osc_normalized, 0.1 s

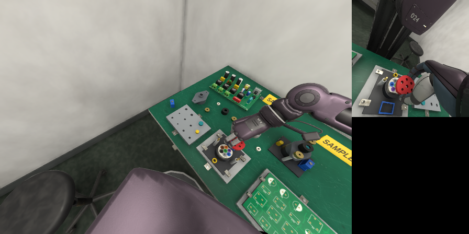R 340 -71 877, 0 0 -100, -72 69 0, 44, tips 12 10 105, 20 67 105, 5 67 105, -8 36 47, -18 35 43. Base. Camera 111 33 1258, 47 28 -84, 51 -86 0

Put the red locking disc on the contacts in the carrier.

[-0.013, 0.007, -0.014, 0.001, -0.001, 0.061, 0.28, 0.000, 0.000, 0.000, 0.000, 0.000, 0.000, 0.000, 0.000, 0.000, 0.000, 0.000, 0.000, 0.000, 0.000, 0.000, 0.000, 0.000, 0.000]
